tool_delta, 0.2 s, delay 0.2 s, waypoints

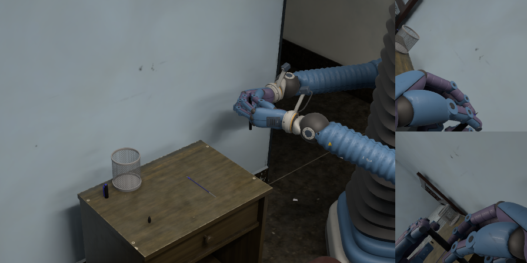R 187 976 1658, -17 2 -98, -98 6 17, 7, tips 15 31 144, 24 53 142, 6 53 142, -10 36 58. L 184 922 1651, -34 2 94, 94 -8 34, 8, tips 21 -34 145, 24 -52 140, 6 -61 142, -9 -32 70. Camera 1560, 1 54 84, 100 -2 0

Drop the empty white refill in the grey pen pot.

R500500499500500499493t501508500i499496498m500497499r500500500 L534500500500500500492t499494500i500501499m500500500r500500500
